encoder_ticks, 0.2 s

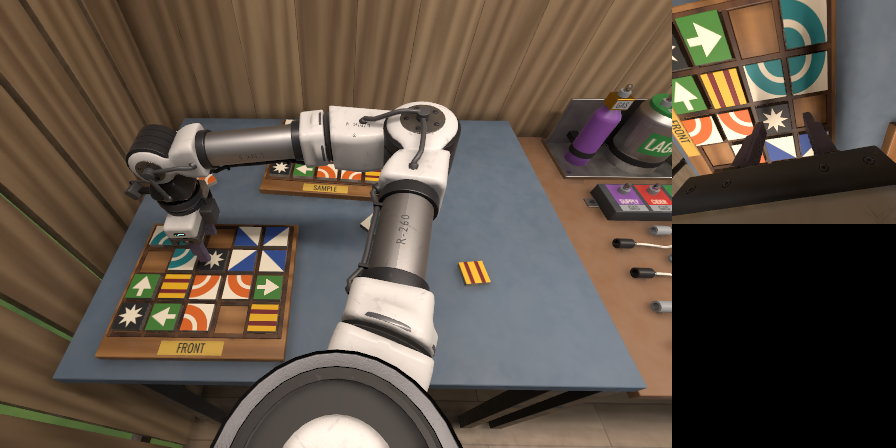R joints 23 96 -94 115 -87 84 -1, 611 254 67, 1 0 -100, 100 5 1, 52. Torso joints 631. Base. Head 0 52. Camera 245 0 595, 62 0 -79, 0 -100 0
2307,3135,982,3354,1055,3006,2038,52,631,0,0,2048,2049,2639

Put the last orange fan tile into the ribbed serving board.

2274,3133,985,3258,1063,3015,1900,52,631,0,0,2048,2049,2640
